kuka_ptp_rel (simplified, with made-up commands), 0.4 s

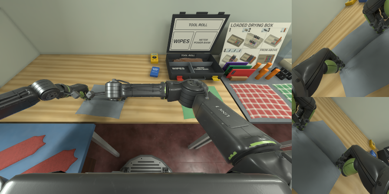R joints 73 -5 -90 85 35 -84 82, 463 159 14, 2 0 -100, 98 18 2, 0, tips 14 41 121, 21 45 124, 4 43 123, -13 47 122, -28 49 110. L joints 73 80 -89 113 62 -41 32, 464 347 15, 3 -1 -100, -97 22 -3, 0, tips 14 -48 124, 22 -49 125, 5 -46 125, -13 -47 122, -28 -49 109. Torso joints 343. Base. Head 0 52. Camera 96 3 505, 61 0 -79, 0 -100 0

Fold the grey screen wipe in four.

R: PTP_REL {A1 0.78, A2 0.07, A3 0.92, A4 0.81, A5 0.70, A6 -1.12, A7 -0.29}
L: PTP_REL {A1 1.02, A2 0.64, A3 0.91, A4 0.90, A5 1.46, A6 -1.60, A7 -0.80}
L: SET_thumb({thumb_x -0.6, thumb_y 1.0, thumb_z 1.0})
